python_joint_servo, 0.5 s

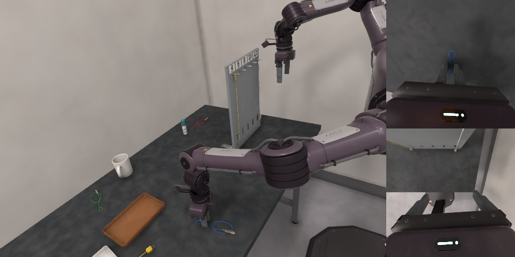R joints -28 146 45 101 -80 46 141, 466 -229 337, 0 0 -100, 0 -100 0, 110. L joints 88 52 -107 63 -73 7 -65, 549 429 19, 0 0 -100, 22 -97 0, 16. Torso joints 679. Base. Camera 169 872 736, 55 -68 -49, -82 -55 -16
right.servo_j([-0.486, 2.548, 0.784, 1.760, -1.394, 0.807, 2.454])
right.gripper.move(0.110)
left.servo_j([1.531, 0.900, -1.861, 1.094, -1.271, 0.122, -1.129])
left.gripper.move(0.016)
torso.move(0.679)
base.move(0.000, 0.000, 0.000)

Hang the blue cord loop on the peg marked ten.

left.servo_j([1.514, 0.894, -1.862, 1.083, -1.254, 0.122, -1.130])
